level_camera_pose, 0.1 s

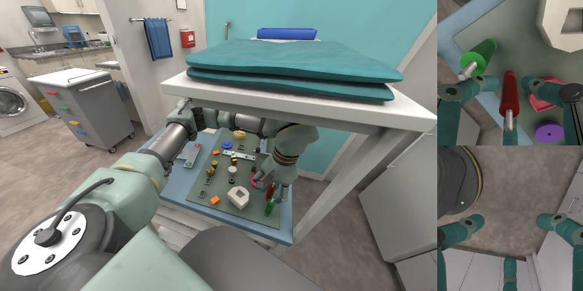R 481 420 -160, 0 100 0, 81 0 -59, 70, tips 0 -43 147, 38 22 147, -37 21 147. L 169 423 272, 0 100 0, -95 0 31, 31, tips 0 24 146, 21 -12 146, -21 -12 146. Base. Head 34 40. Camera 476, 0 65 76, 100 0 0
R620605210500600500581500441070t500500500i500500500m500500500 L542606318500600500405500531031t500500500i500500500m500500500 B500500500 E500500

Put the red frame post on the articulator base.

Ri499500499 L542606318500600500405500531014t500492497i489506496m511506496
